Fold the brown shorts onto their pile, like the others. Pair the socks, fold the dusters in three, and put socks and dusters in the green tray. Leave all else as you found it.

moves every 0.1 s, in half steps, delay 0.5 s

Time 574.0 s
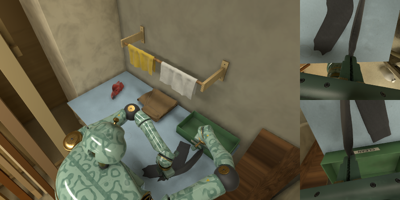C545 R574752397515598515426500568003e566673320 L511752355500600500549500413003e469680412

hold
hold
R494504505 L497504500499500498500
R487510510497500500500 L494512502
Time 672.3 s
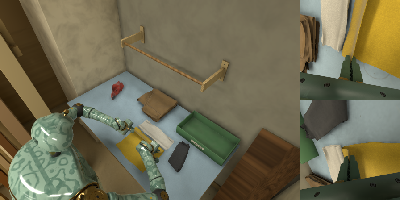C545 R503780410541582540441557442002e503732318 L460780454541583539441556442002e370725457

R494504492
hold
hold
R492492493500500500519 L492492493500500500519
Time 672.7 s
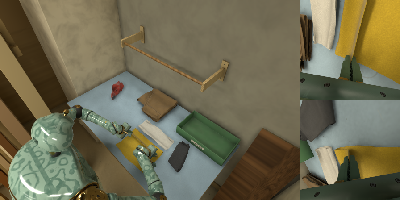C545 R499784406541582540442557442002e502735315 L455784450541582540441557443002e367728457

R486484486500500500522 L484484487500500500522
R481484482498500501500 L479486481498500501500
R477488480497500502503 L478488479497500502503
R477492480494500505500 L478490476495500507500
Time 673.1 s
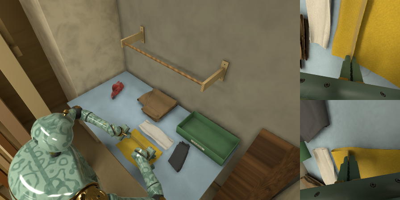C545 R497786404541582540441557442002e501736314 L454786449541582540441557443002e366729456

R478490479493502508500 L478490476493500508500
R478488479492502509500 L480490475492500509500
R475488479489500512505 L480488475489498512505
R475488479487500513500 L481486477487498513500
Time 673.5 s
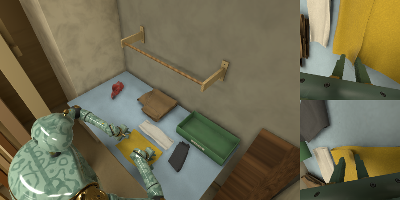C545 R495783401540582540441557442024e502736312 L451784446541582539441557442024e364728457

R478488482487500513500 L484486477487500513500
R486492488 L488492484
R495496497497500502500 L495496494497500502500
hold
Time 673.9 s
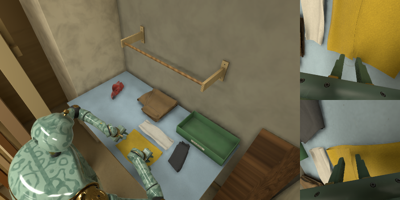C545 R490781397537586535438551440027e502736311 L446782441537586535438551440027e363727457

hold
hold
hold
R491500492497500505503 L494500492497500505503
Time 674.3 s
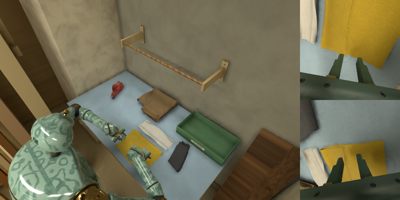C545 R486779393530591529435541436032e503735312 L443779437530591529435541436032e364725458

R483500485490500510505 L488500482490500510505
R478500479485500517500 L482502474484500515500
R473502476481500521504 L478502469481500521504
R472502474479500522500 L478502469479500522500
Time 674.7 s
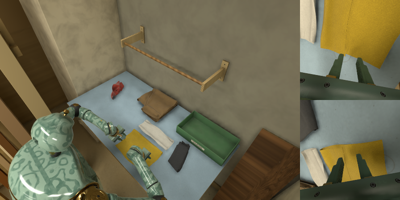C545 R486779393529591528435541436032e503735313 L443779437529591528435541436032e364725458

R473502476479500522500 L479502471479500522500
R474510477481502521500 L478510472481500521500
R478518479484500518500 L482518474482500517500
R483524482486500514500 L485524478486500514500
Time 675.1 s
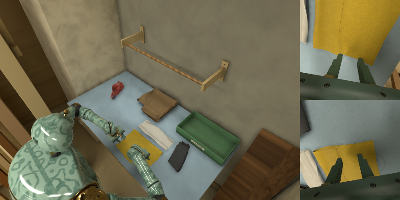C545 R483779389521596520432529433041e503734313 L440780433521596520432529433041e365724458

R488524489490500510500 L489524486490500510500
R493514495 L494516492
R496504498
L499498498500500500500
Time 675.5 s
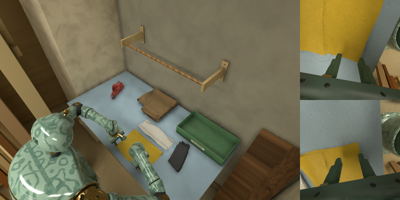C545 R477781384506600506429509430041e504731315 L436781427506600506429509430041e368723459

hold
hold
hold
L500500500
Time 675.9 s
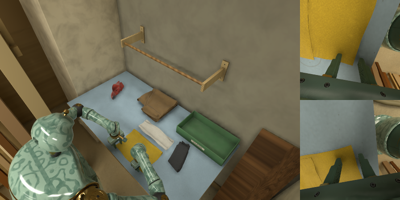C545 R475785382500600500429500430041e503733315 L434785424500600500428500430041e369725457

R500500500 L501500502
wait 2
R500498500
hold
R500502500 L497502500
